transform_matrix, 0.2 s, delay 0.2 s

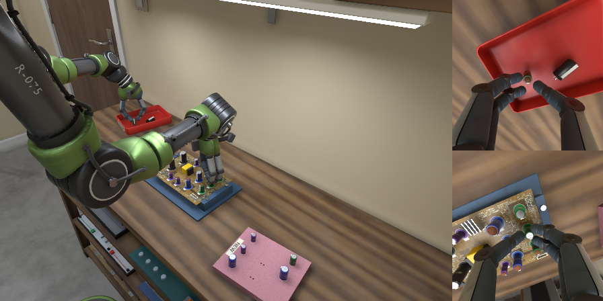R 526 -120 846, -5 -12 -99, -29 -95 12, 10, tips 0 -13 145, 12 14 146, -12 14 146. L 603 407 826, -4 3 -100, 77 -64 -5, 13, tips 0 18 145, 12 -17 146, -12 -9 145. Base. Camera 38 -633 1415, 61 56 -56, 68 -73 1
right matrix: 0.957 -0.285 -0.047 0.526 -0.289 -0.950 -0.116 -0.120 -0.011 0.125 -0.992 0.846; gripper: 0.010; thumb: 0.000 -0.013 0.145; index: 0.012 0.014 0.146; middle: -0.012 0.014 0.146
left matrix: 0.637 0.770 -0.037 0.603 0.771 -0.637 0.028 0.407 -0.002 -0.046 -0.999 0.826; gripper: 0.013; thumb: 0.000 0.018 0.145; index: 0.012 -0.017 0.146; middle: -0.012 -0.009 0.145
base: 0.000 0.000 0.000

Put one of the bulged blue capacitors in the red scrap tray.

right matrix: 0.947 -0.317 -0.050 0.524 -0.320 -0.940 -0.116 -0.127 -0.011 0.126 -0.992 0.872; gripper: 0.013; thumb: 0.000 -0.015 0.145; index: 0.012 0.014 0.147; middle: -0.012 0.015 0.146
left matrix: 0.813 0.582 -0.022 0.597 0.582 -0.811 0.062 0.381 0.018 -0.064 -0.998 0.876; gripper: 0.023; thumb: 0.000 0.021 0.145; index: 0.012 -0.020 0.147; middle: -0.012 -0.019 0.147
